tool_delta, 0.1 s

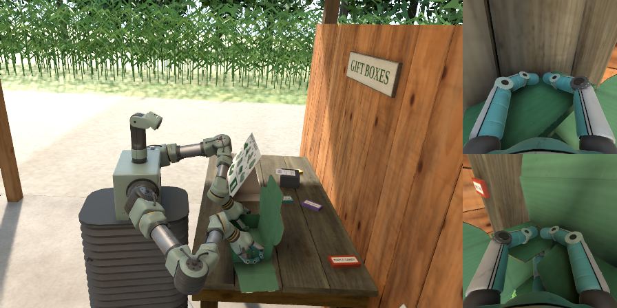R 154 880 1133, 69 71 14, -70 60 38, 8, tips 0 -13 145, 8 4 144, -11 6 145. L 113 885 1366, 58 79 17, 63 -58 52, 12, tips 0 15 144, 10 -5 143, -15 -7 146. Base. Camera 904, 2 36 93, 100 -5 0

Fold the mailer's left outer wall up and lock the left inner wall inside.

R505504506503498501504t500499501i504503503m499500501 L508498508493499500488t500500500i498500499m507502497 B500500500
